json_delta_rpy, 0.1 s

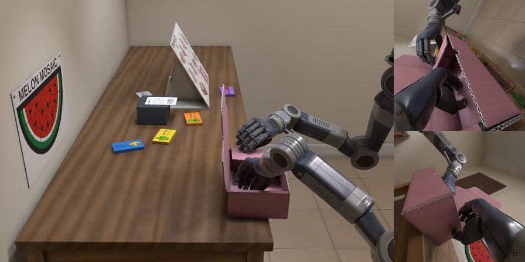R 553 -107 853, 76 42 -50, 5 72 69, 32, tips 14 26 124, 21 77 125, 4 69 125, -12 68 122, -28 70 109. L 550 39 800, 42 -4 -91, 4 100 -2, 29, tips 15 -25 124, 21 -69 125, 5 -69 125, -13 -70 121, -27 -71 109. Base. Camera 680 1062 1464, 1 -91 -42, -100 -1 -1

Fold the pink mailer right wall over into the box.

{"right": {"position": {"x": -0.1, "y": 0.9, "z": -2.0}, "rotation": {"roll": -4.0, "pitch": -0.1, "yaw": -0.4}, "grip": 0.26}, "left": {"grip": 0.35}}
